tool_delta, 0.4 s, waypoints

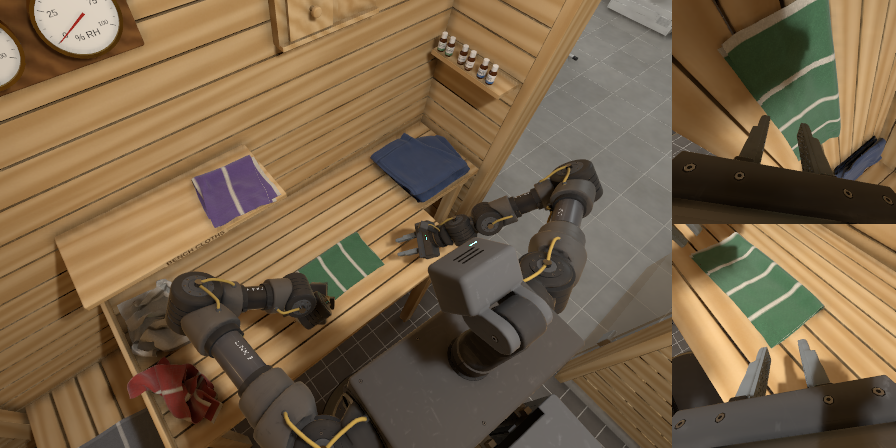R 235 1088 600, -72 68 10, -9 -24 97, 36. L -19 1100 428, 10 86 50, 0 -50 87, 36. Base. Camera 1189, 2 85 53, 100 -2 0

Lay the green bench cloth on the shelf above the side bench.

R502500501500500500500 L502499499500500500500 B500500483
